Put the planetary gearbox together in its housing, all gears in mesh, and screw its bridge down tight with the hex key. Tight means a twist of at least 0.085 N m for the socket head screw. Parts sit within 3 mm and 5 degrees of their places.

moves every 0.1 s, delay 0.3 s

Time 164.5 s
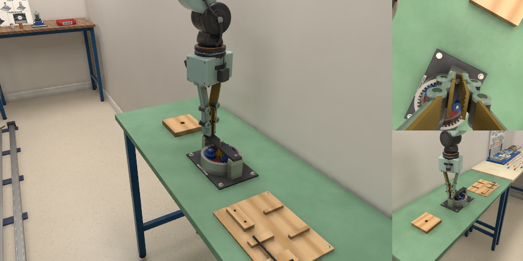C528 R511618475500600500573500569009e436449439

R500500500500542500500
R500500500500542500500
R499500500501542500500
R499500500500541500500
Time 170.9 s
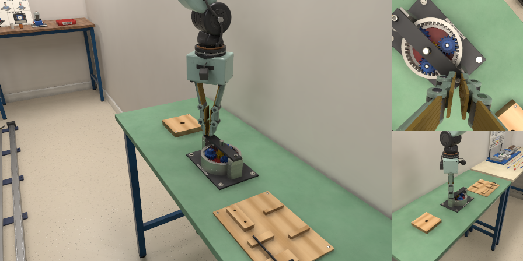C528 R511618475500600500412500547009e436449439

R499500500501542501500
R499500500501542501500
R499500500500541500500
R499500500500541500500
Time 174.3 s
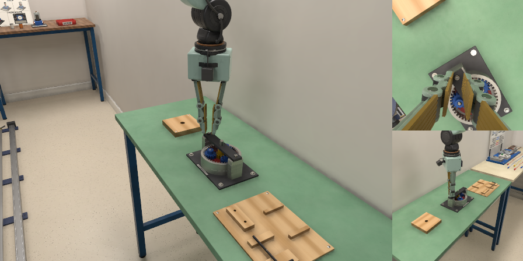C528 R511614473501600500599499483018e434447437

R512499458513490498500
R513500457513491499500
R512501455513491500500
R513503454514491500500
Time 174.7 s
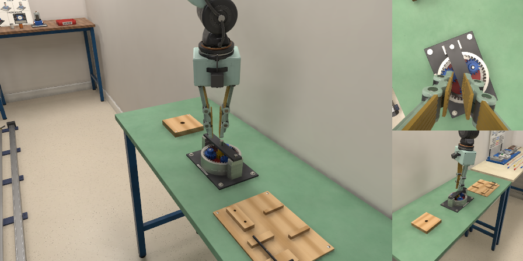C528 R516610456503599515600496501018e435441419

R514505451515490501500
R514506447515489502500
R516508443516488503500
R516508440517488505500
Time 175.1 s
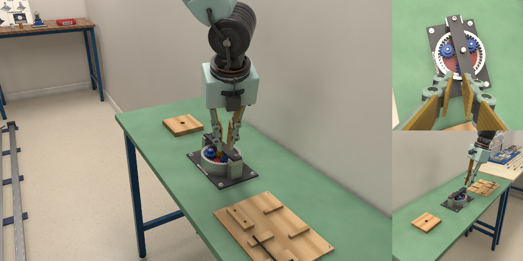C528 R521611437501594534599494514018e441443400

R516510441517488506500
R515511444516488507500
R513511449514489507500
R512511454512490507500
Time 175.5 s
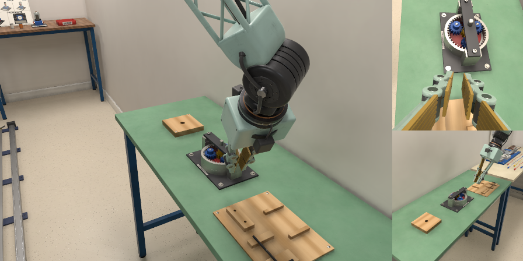C528 R528613414490584553595493529018e454457376

R511511458512491508500
R510512461511493508505
R509513463511495509500
R508511466511497509500
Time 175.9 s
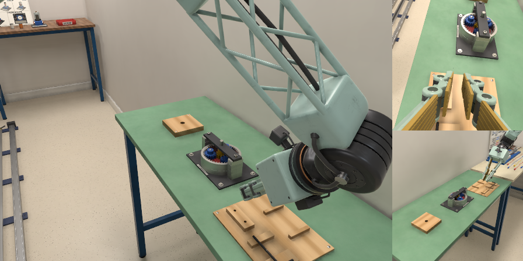C528 R534616392473570566590494543018e468482356

R508514469510499509497
R505514475508501507500
R503512484506502505500
R501507493
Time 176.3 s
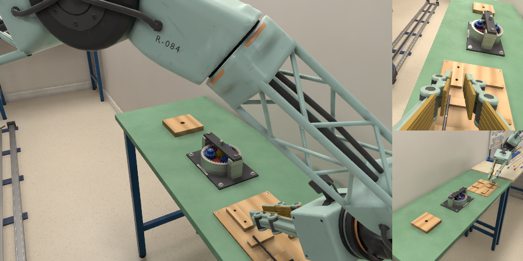C528 R539621375460557572587497550023e477509343

hold
hold
hold
hold
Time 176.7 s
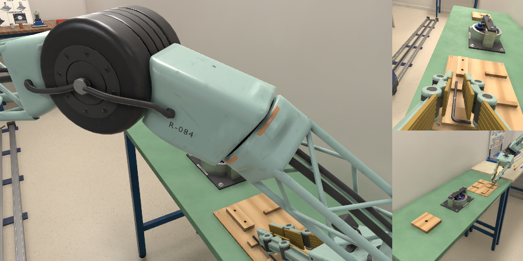C528 R541625367457547577587499549020e479526335

hold
R500509500
R500517500
R500520501
